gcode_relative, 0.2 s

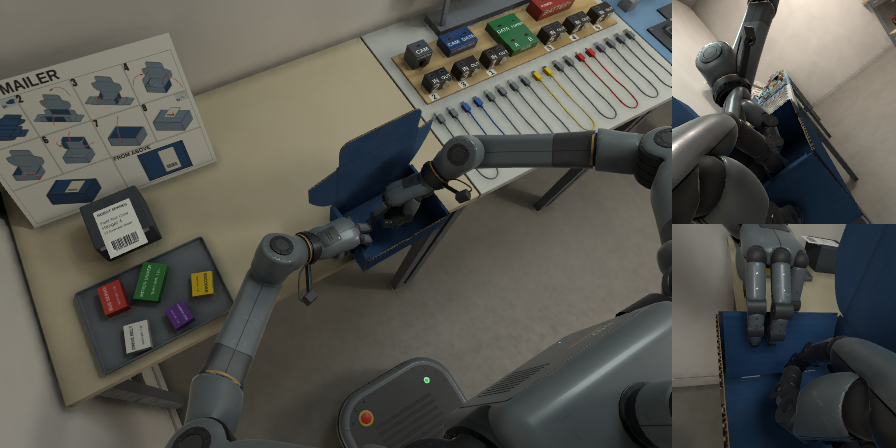R 480 -64 886, -34 21 -92, 54 84 -1, 0, tips 35 77 94, 30 110 120, 6 40 65, -13 37 59. L 475 47 902, 1 -42 -91, -3 91 -42, 12, tips 17 -36 122, 25 -64 124, 6 -65 124, -14 -43 56. Base. Camera 213 315 1791, 34 -26 -90, -49 -87 7

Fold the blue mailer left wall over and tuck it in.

T1 G91 G1 X-9.9 Y3.2 Z-2.3 A0.5 B6.7 C-5.4 S0.0
T2 G91 G1 X0.0 Y0.0 Z0.0 A0.0 B0.0 C0.0 S0.4
